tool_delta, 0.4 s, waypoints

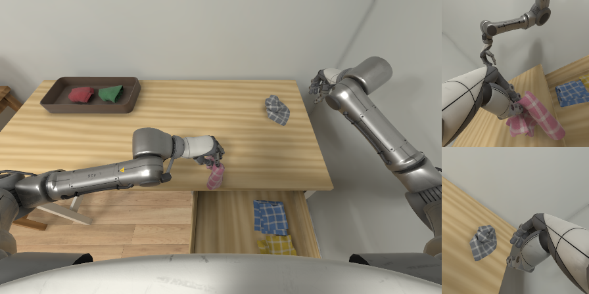R 355 477 555, 0 98 17, 0 -17 98, 28, tips 15 29 134, 25 73 136, 7 73 135, -11 73 131. L -17 551 311, 33 94 11, -89 35 -28, 0, tips 16 -38 135, 26 -51 135, 6 -54 136, -11 -51 132. Base. Head 0 56. Camera 1520, 0 83 56, 100 0 0

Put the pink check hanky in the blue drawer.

R500500500500500500499t500500500i500500501r500500500 L578547526502512530500t502482494i497508497m500505497r500500500 B500500500
